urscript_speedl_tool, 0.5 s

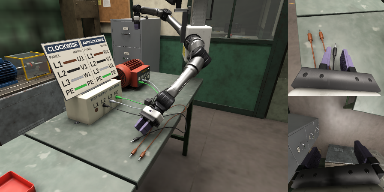R -69 121 1935, 0 100 0, -12 0 -99, 94. L -17 463 669, -65 54 -53, -63 0 78, 28. Camera 1374, 0 41 91, 100 0 0

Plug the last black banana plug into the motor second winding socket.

speedl(in_tool([0.000, 0.000, 0.000, 0.00, 0.00, 0.00]), a=5) # right
rq_move(0) # right
speedl(in_tool([-0.030, -0.001, 0.056, 0.00, -0.01, -0.02]), a=5) # left
rq_move(180) # left
